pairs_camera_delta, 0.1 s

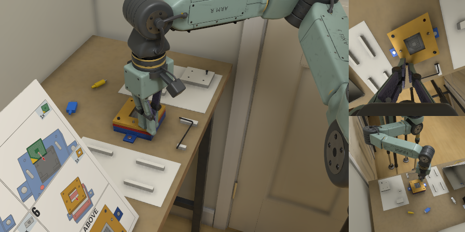R -50 13 833, -2 76 65, 70 -45 56, 5. Base. Camera 594, 3 -76 -64

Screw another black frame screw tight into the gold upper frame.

position x=-3 y=+1 z=-1 rotation rx=-0.8 ry=+24.1 rz=+20.3 grip=-5 | base forward=+0 left=+0 turn_left=+0.0
